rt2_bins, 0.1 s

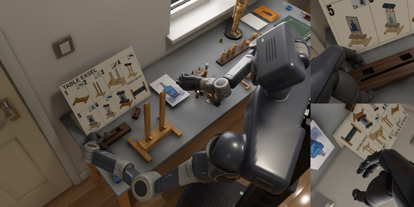R 423 -254 209, 61 -71 -35, 70 69 -19, 30, tips 14 25 124, 24 70 125, 6 69 125, -10 40 66, -21 39 59. L 649 177 22, -14 -40 -91, -94 34 0, 48, tips 15 -15 124, 24 -78 125, 6 -78 125, -10 -40 65, -21 -39 58. Base. Camera 71 643 1268, 30 -52 -80, -86 -50 0

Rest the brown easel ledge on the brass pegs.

0 128 128 128 128 128 128 175 128 128 128 128 128 128 128 128 128 128 128 128 128 128 128 128 128 128 128 128 128 170 128 128 128 128 128 128 128 128 128 128 128 127 128 127 127 128 128 128
